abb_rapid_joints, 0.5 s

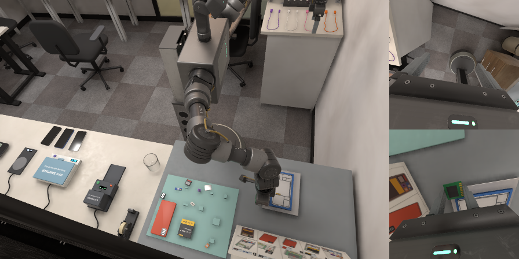R joints -33 116 9 98 -62 17 111, 404 -602 67, -1 0 -100, -2 100 0, 40. L joints 139 23 -134 82 -77 46 137, 560 304 302, 0 0 -100, 0 -100 0, 110. Torso joints 718. Base. Camera 364 -984 1128, -26 52 -81, 96 25 -14
T_ROB_R: MoveAbsJ [-33.1,115.7,9.3,98.3,-61.7,17.4,111.0], vmax, fine, tool0;
T_ROB_R: g_MoveTo 40.3;
T_ROB_L: MoveAbsJ [138.7,23.3,-134.1,82.4,-77.4,45.6,136.6], vmax, fine, tool0;
T_ROB_L: g_MoveTo 110.0;
Set_torso [718.0];
Set_base [0.0,0.0,0.0];

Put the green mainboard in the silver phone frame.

T_ROB_R: MoveAbsJ [-49.4,125.1,18.6,89.0,-54.0,22.7,117.9], vmax, fine, tool0;
T_ROB_R: g_MoveTo 36.8;
T_ROB_L: MoveAbsJ [138.7,23.3,-134.1,82.3,-77.5,45.7,136.5], vmax, fine, tool0;
Set_base [0.1,0.0,0.0];
